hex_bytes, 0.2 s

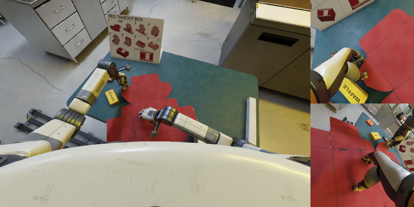R -42 691 244, -2 100 2, -87 -2 49, 91, tips 15 -8 124, 21 99 125, 5 98 125, -12 100 122, -28 99 105. L -207 669 483, 15 92 -36, 0 -37 -93, 31, tips 15 -24 124, 21 -71 125, 4 -70 125, -12 -71 122, -28 -72 109. Base. Head 0 62. Camera 1457, 0 88 47, 100 0 0

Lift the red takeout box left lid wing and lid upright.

8008008008008008003537FB8128038008008008008008008008008008008008007F381F7B67859A0894D6B800800800800800800800800800800800800800800800800800800800800
